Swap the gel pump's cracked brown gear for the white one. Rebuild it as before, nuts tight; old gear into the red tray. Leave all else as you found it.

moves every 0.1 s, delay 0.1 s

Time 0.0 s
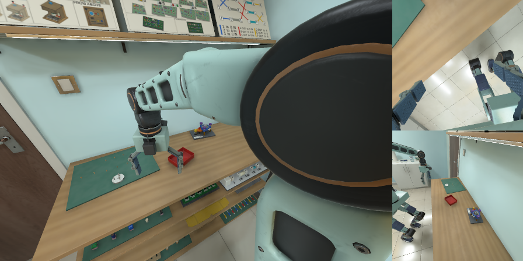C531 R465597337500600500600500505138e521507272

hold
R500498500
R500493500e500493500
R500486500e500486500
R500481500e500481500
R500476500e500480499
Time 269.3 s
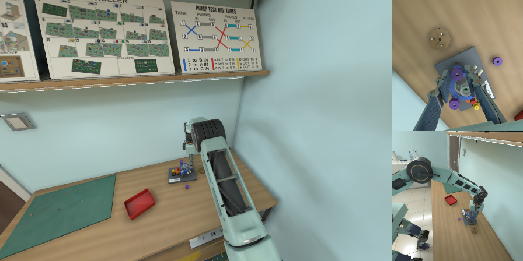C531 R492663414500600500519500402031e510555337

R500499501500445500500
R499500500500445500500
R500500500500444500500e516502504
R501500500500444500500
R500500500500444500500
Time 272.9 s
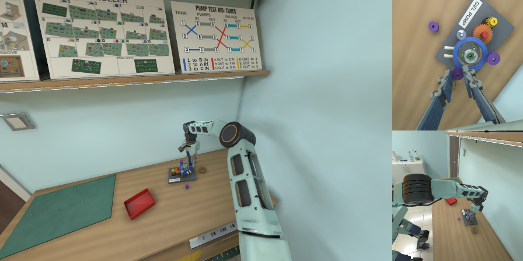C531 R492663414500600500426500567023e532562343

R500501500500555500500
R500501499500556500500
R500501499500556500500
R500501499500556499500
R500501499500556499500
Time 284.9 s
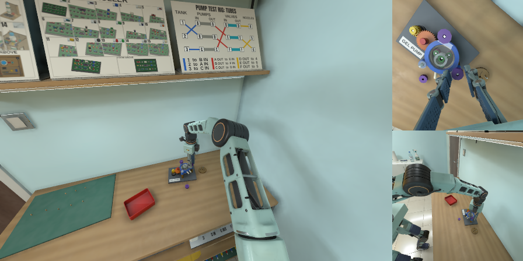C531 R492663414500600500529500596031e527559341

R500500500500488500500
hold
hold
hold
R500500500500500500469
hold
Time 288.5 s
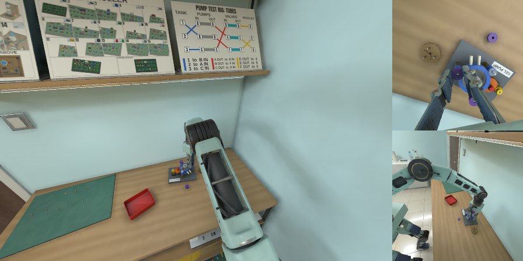C531 R492663414500600500440500420023e504556335

hold
R500501499500502500510
R500501499500502500508
hold
hold
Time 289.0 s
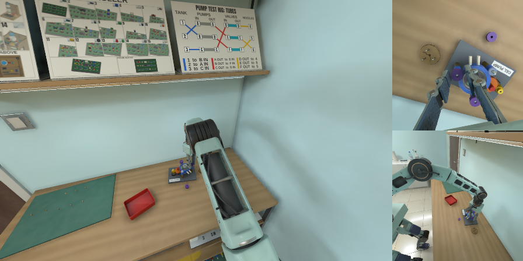C531 R492664414500600500438500421031e504556335

R500498501500500500500
R500490500
R500481499500496500500
R498478493500481500500
R497482487500465500504
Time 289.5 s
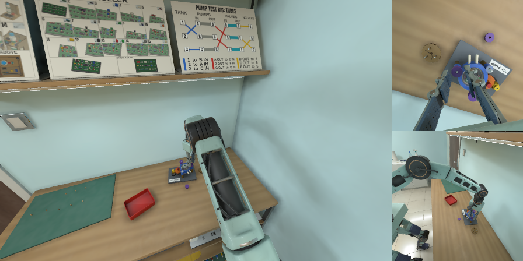C531 R492657413500600500448500414031e505551333

R496491483500456500500
R496500482500452500500
R496505481499451500500e514488496
R496505481499451500500
R496505482500451500500
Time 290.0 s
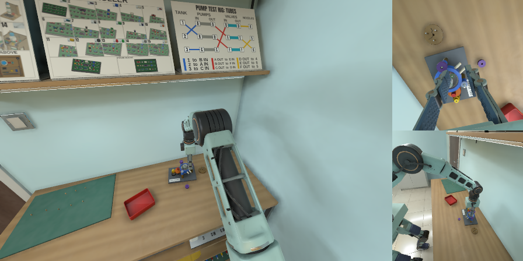C531 R489656403500600500534500406035e510543329

R495507482500451500500
R495508481499451500500
R496509481499451500500
R496510482500451500500
R496513482500452500500
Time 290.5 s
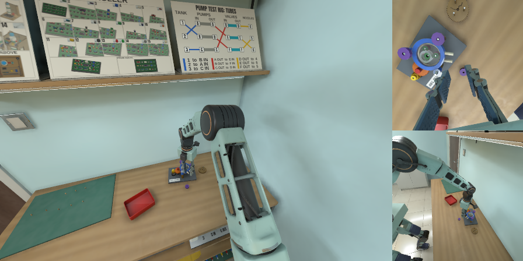C531 R487661393500600501595500470035e516539328

R496519482499452500500
R496525483499456500500
R497529488500469500500
R498528494500483500500e504514511
R500521498e503513510
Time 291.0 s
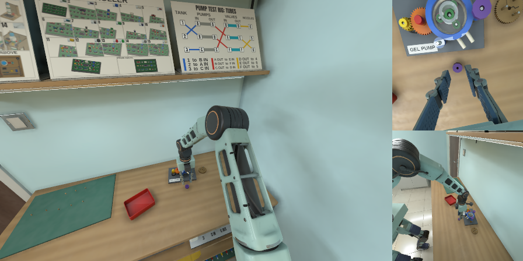C531 R485674386500600500594500535035e519544332

R500513500e500508506
R500506500500500500500e499503502
R500503500e499502501
Re500501500
hold
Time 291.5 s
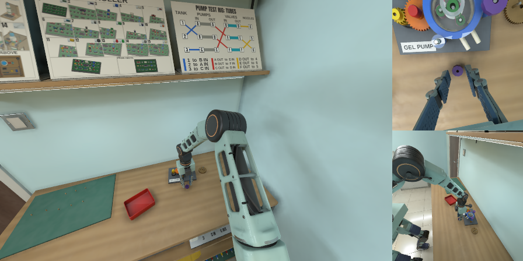C531 R485678386500600500593500536035e519546333

hold
hold
R500506499
R501512499
R501512499
R500507500
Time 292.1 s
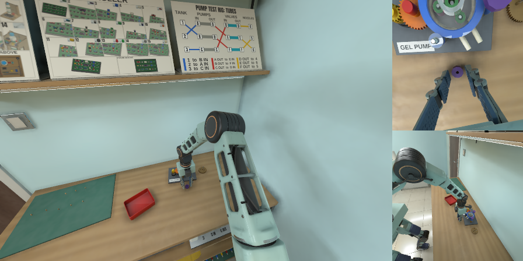C531 R485681385500600500593500536035e519548334

R500503500
hold
R500500500500500500465
hold
hold
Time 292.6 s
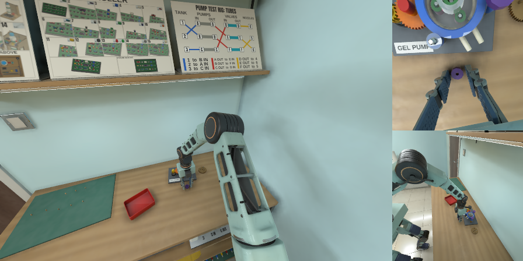C531 R485682386500600500593500536029e519549335

hold
hold
hold
hold
hold
R500490500
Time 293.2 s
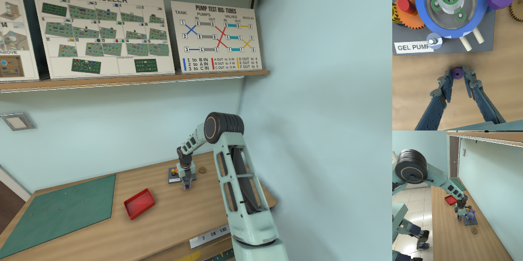C531 R485682386500600500593500536023e519549335

R500479501500496500500
R498471504500479501500
R496469508500462501500
R495470510500453500500
R495472510500449499500
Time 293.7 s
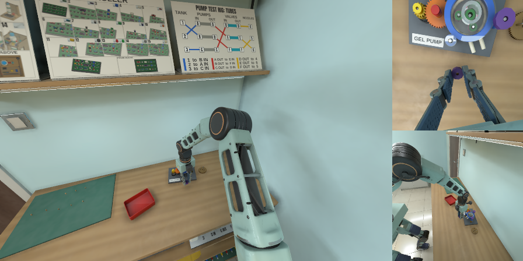C531 R484669388500600500572500569023e525543332

R495474510500448500500
R495475510499448500500
R495480510499448500500
R494486511500448500500
R495491511500447500500
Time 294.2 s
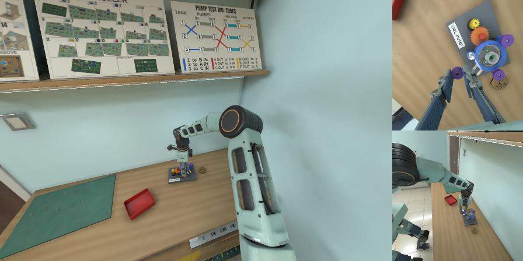C531 R482656393500600500484500599023e531546334

R495494510500448500500
R495495510500448501500
R494495510500448501500e509516509
R495497510500449501500
R495501510501451500500
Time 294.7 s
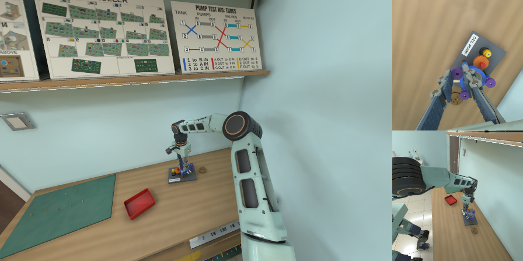C531 R479653399500600499409500542023e535554339

R495506508501458500500
R496511506500467500500
R498513504500481500500
R499512501
R500508500
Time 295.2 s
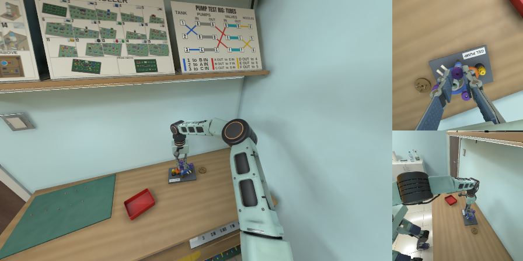C531 R477657402500600500401500485023e534561342

hold
hold
hold
R500501500
R500502500
R500504500
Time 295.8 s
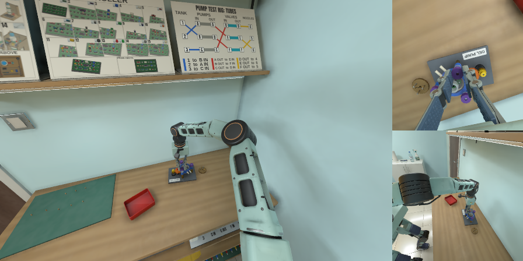C531 R477659402500600500401500485023e534561342

R500504500
R500504500
R500504500
hold
hold
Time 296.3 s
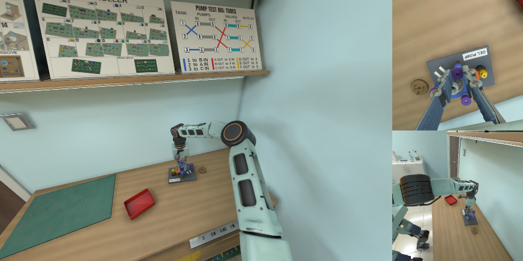C531 R477661402500600500401500485023e534562343

hold
R500501500
R500503500
R500504500
R500503500500503500500
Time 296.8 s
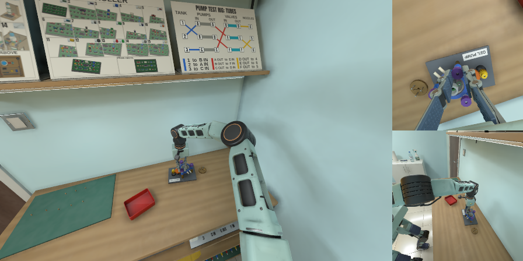C531 R477662402500600500401500485023e534563343

R500504500500522500500
R500504500500542500500e495496498
R500503500500552500500e494494498
R500503500500554500500
R500503499500555500500
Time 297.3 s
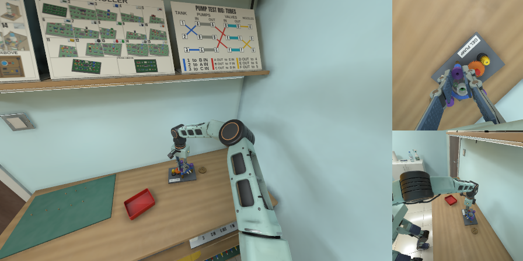C531 R477662403500600500416500554023e531560342

R500503499500554500500
R500503499500554500500
R500503499500555500500
R500503499500554500500e490495497
R500503499500555500500
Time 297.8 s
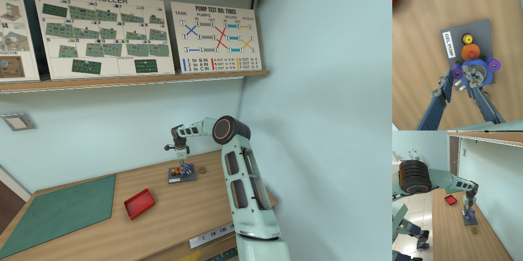C531 R477662402500600500500500600023e526555339

R500503499500555500500
R500503499500554500500
R500503499499554500500
R500502499499555500500
R500502499500555499500
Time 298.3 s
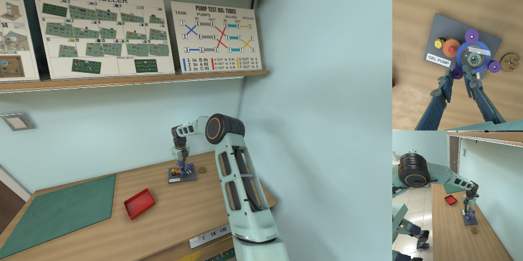C531 R477662402499600500584500554023e519551336

R500502499500555499500
R500502499500554500500e488497496
R500502499499554500500
R500502500499554500500
R500502499500553499500
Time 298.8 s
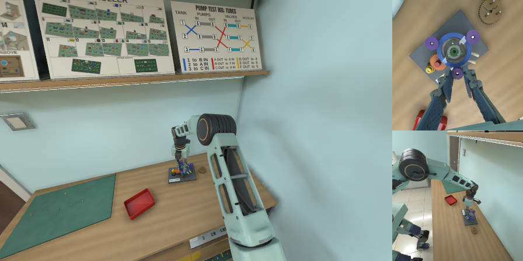C531 R477662402500600500590500457023e512549334

R500502499500554499500
R500502499500554500500
R500502499500554500500
R500502500500554500500
R500502499500554500500e488500496
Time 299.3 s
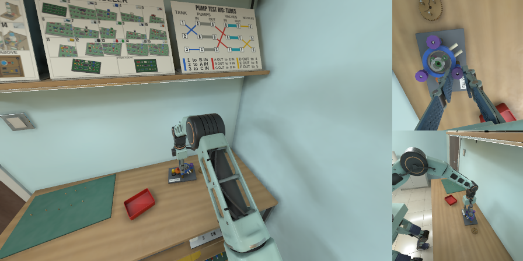C531 R477662402500600500512500401023e503548330

R500502499500554500500
R500502499499551500500
R500502499499546500500
R500502499500536499500
R500502499500524499510
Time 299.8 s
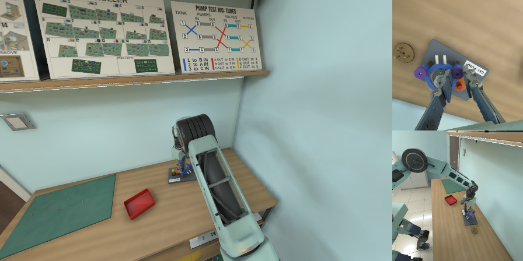C531 R477662402500600501432500427023e497549328

R500502499499513500508
hold
hold
R500500500500496500500
R500500500500476500500
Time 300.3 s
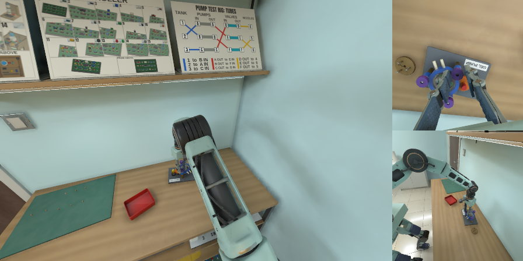C531 R477663402500600500425499434031e496549328

R500500500500456500500
R500499500501446500500
R500499500500444500500
R501500500500445500500
R501500500500445500500e518500507
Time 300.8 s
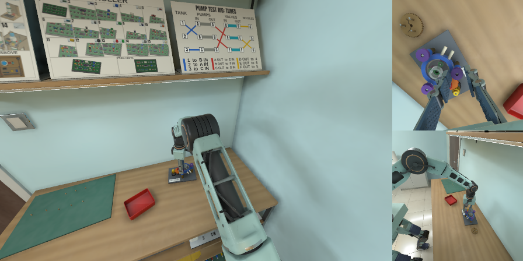C531 R477663402500600500510500400031e503548330

R500500500500445500500
R500499500499444500500
R500500500499444500500
R500500500500444501500
R500500500500445501500
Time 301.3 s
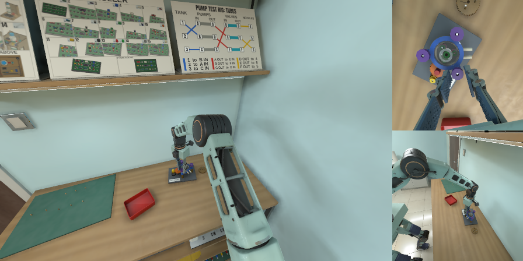C531 R477662402500600500591500458031e511549333

R500500500500445500500
R500501500500445500500
R501500500500445500500
R501500500499444500500
R500500500499445500500e516508507
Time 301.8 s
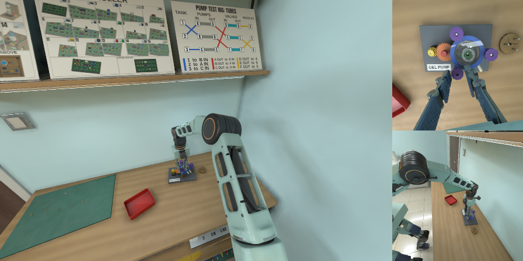C531 R477662402500600500582500558031e519551336

R500501500500445500500
R500500500500444500500
R499500500500445500500
R500500500500445501500
R500500500500444501500
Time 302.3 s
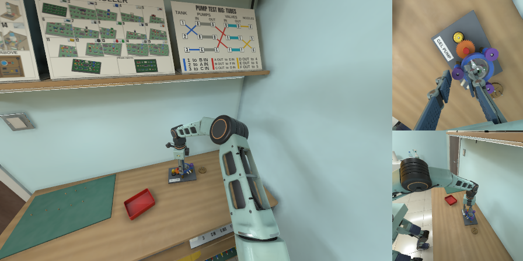C531 R477662402500600500492500600031e526555339

R500500500500444500500
R500500500500445500500e512510505
R500500500500446500500
R500501500500449500500
R499500500500453500500
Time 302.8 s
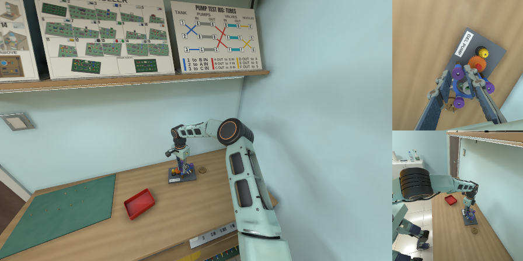C531 R477662402500600500411500546031e532560342

R500500500500464500500
R501500500500477500500
R500501500500488500500
hold
hold
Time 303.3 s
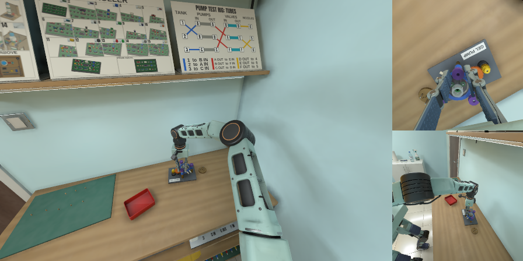C531 R477662402500600500400500508031e533561342

hold
R500499500500500500469
hold
R500500500
hold
hold
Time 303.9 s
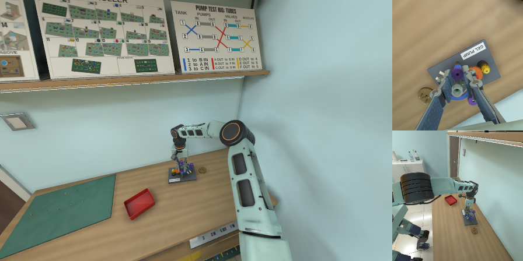C531 R477662402500600500400500508023e533561342

hold
R500501500500512500500e501501500
R500501500500535500500
R500501500500551500500
R500501500500555500500
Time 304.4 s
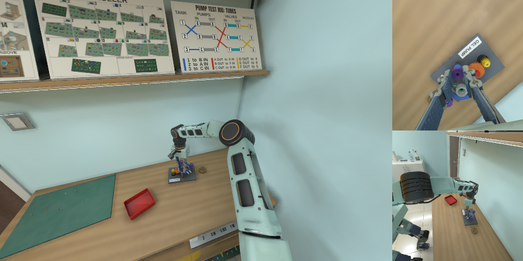C531 R477662402500600500413500549023e531560342

R500501500500556500500
R500502500500556500500
R500502500500555500500e491493497
R500502499500555499500
R500502499500556499500
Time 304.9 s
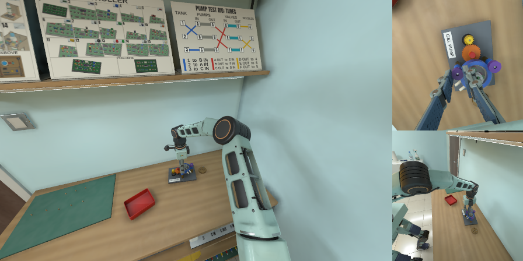C531 R477663402500600500499500600023e526555339

R500502499500555500500
R500502499500556500500
R500502499500556499500
R500502499499556499500e488497496
R500502499499555500500
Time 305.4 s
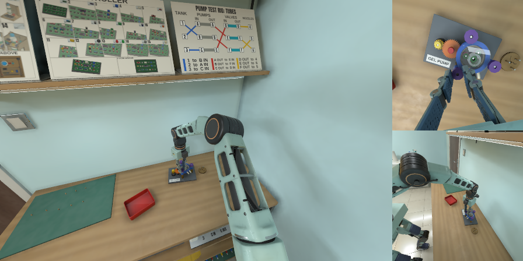C531 R477663402500600500586500552023e519551337

R500502499500555500500
R500502499500556500500
R500502499500556500500
R500502499500556500500
R500502499500556500500
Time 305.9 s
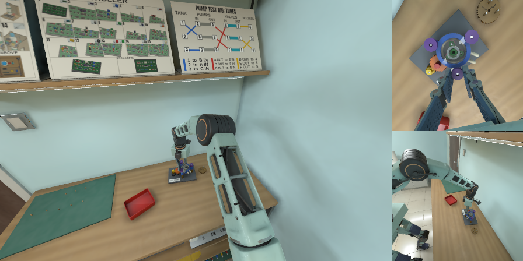C531 R477663402500600500588500452023e511549333

R500502499500556500500
R500502499500555500500e487500496
R500502499499555500500
R500502499499556500500
R500502499500556499500
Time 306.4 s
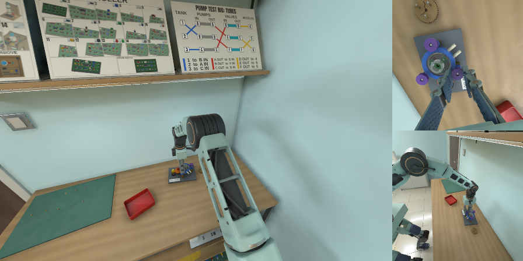C531 R477662402499600500503500400023e503548331

R500502499500554499500
R500502499499550499500
R500502499499542500500
R500502499500530500500
R500502499500518500510
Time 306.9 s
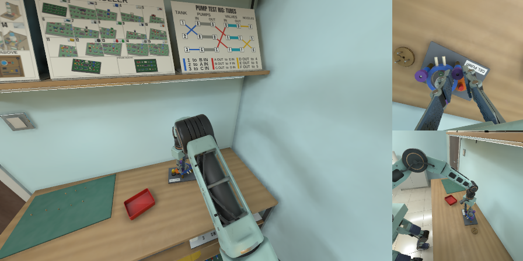C531 R477663402500600500428500430023e496549328

R500502499500507500508
hold
R500500500
R500499500500487500500
R500500500500465500500
